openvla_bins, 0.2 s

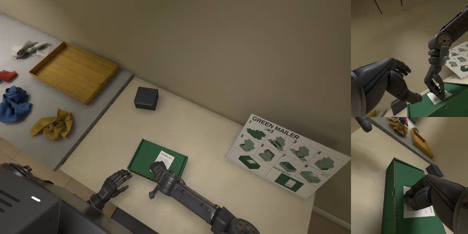R -89 266 929, -1 46 89, -54 -75 38, 0, tips 12 36 103, 19 42 105, 3 40 105, -10 42 102, -23 44 92. L -198 268 814, 68 -19 71, -29 82 50, 59, tips 12 -3 105, 17 -75 106, 4 -75 106, -11 -76 102, -23 -77 91. Base. Camera 1036, 1 -46 -89

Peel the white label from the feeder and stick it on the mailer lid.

134 120 109 128 128 128 42 128 114 129 129 140 130 127 139 130 127 139 130 126 137 130 128 128 128 128 128 128 188 128 128 128 128 128 128 128 128 128 128 128 128 128 128 128 128 128 128
